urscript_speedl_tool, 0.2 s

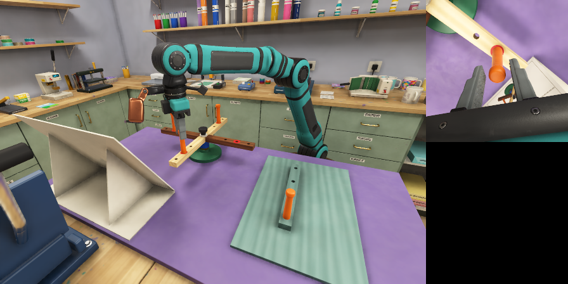R -118 280 601, 0 100 1, 41 1 -91, 34. Camera 440, -2 47 88, 100 5 0

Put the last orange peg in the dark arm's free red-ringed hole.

speedl(in_tool([-0.001, -0.002, -0.039, 0.00, 0.00, 0.00]), a=5)
rq_move(175)
